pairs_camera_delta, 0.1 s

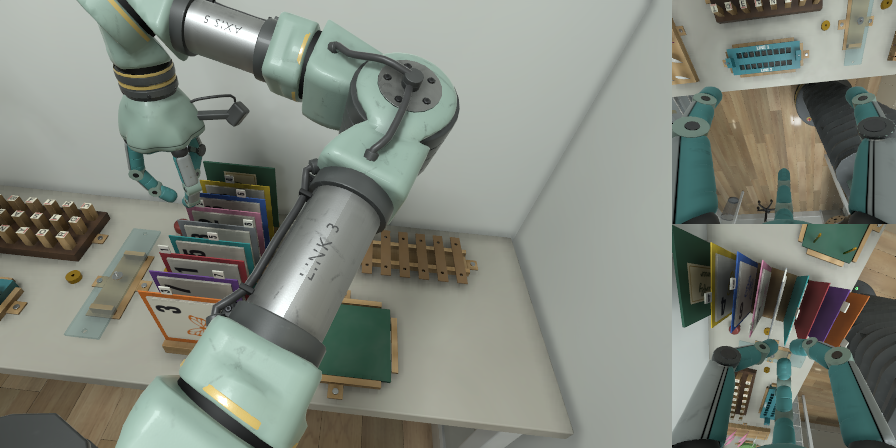R -213 -45 522, -6 70 71, -33 66 -68, 16, tips 0 -16 146, 14 8 146, -14 8 146. L -623 -42 370, -5 70 71, 94 -19 27, 142, tips 0 82 147, 71 -41 147, -71 -41 147. Base. Camera 595, 5 -70 -71

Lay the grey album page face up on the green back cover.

R: position x=+22 y=+3 z=+24 rotation rx=+0.8 ry=-8.1 rz=-8.2 grip=-1 thumb thumb_x=+0 thumb_y=-1 thumb_z=+0 index index_x=+0 index_y=+0 index_z=+0 middle middle_x=+0 middle_y=+0 middle_z=+0 | L: position x=+0 y=+0 z=+0 rotation rx=+0.1 ry=+0.0 rz=+0.0 | base forward=+0 left=+0 turn_left=+0.0
